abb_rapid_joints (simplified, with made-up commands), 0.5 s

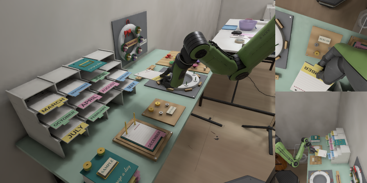R joints 7 27 122 -112 -113, 435 -398 166, 41 -83 -37, -9 36 -93, 0, tips 15 40 123, 24 52 125, 6 52 125, -10 42 56. Torso joints 756. Base. Camera 697 220 518, -20 -82 -53, -96 26 -5
MoveAbsJ [7.1,27.0,121.9,-112.2,-112.6], v10, fine, tool0;
g_MoveTo 0.0;
Set_thumb [15.2,40.2,122.9];
Set_index [23.8,51.9,125.5];
Set_middle [6.2,52.1,124.5];
Set_ring [-10.4,42.3,56.1];
Set_torso [755.8];
Set_base [0.0,0.0,0.0];

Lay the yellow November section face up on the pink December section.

MoveAbsJ [7.1,26.9,121.8,-112.1,-112.6], v400, fine, tool0;
Set_thumb [25.2,90.4,82.1];
Set_index [14.5,21.1,105.4];
Set_middle [3.3,24.5,103.7];
Set_ring [-10.3,42.3,56.0];
Set_base [-0.1,0.0,15.4];
